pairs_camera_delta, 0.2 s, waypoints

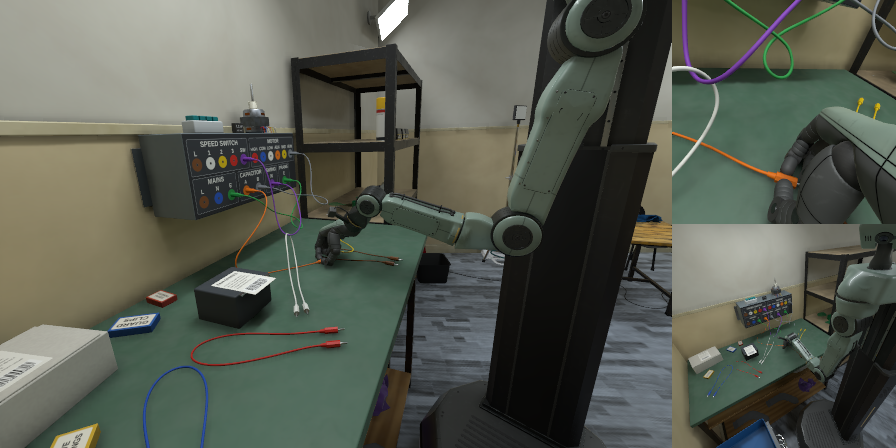R -44 123 928, -31 94 11, -41 -24 88, 0, tips 22 42 128, 25 67 130, 8 52 84, -13 49 74. Base. Camera 1173, -3 -96 -28

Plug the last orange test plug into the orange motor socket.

position x=+0 y=+0 z=+0 thumb thumb_x=+1 thumb_y=+5 thumb_z=-2 index index_x=+1 index_y=-4 index_z=-2 middle middle_x=+0 middle_y=+0 middle_z=-4 ring ring_x=+0 ring_y=+1 ring_z=-3 | base forward=+0 left=+0 turn_left=+0.0
